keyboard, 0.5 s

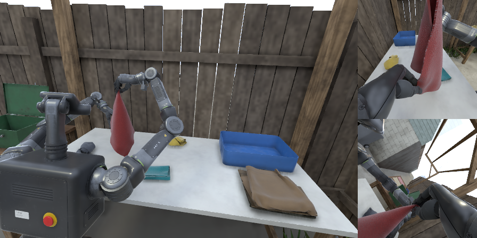R -333 189 921, -59 74 32, -81 -54 -23, 0, tips 15 41 125, 22 52 126, 5 50 126, -12 47 121, -28 49 109. L -414 426 968, 9 83 -55, -99 2 -14, 0, tips 13 -41 126, 17 -55 126, 2 -52 127, -13 -47 121, -27 -48 110. Base. Camera 641, 1 35 94, 100 -4 0

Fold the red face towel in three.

R> d30 w30 e13 j1 L> a17 r28 w30 i11 q9 l1
